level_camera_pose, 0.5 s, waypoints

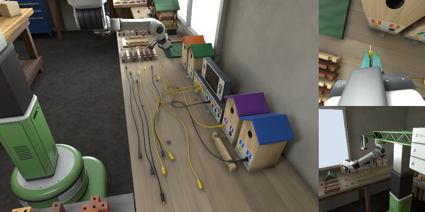R 62 619 1412, 34 91 24, 59 0 -81, 10. Base. Camera 712, 0 60 80, 100 0 0
R516655603534591524559500419010 B500500500

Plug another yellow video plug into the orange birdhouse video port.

R523663608541590511526500403000
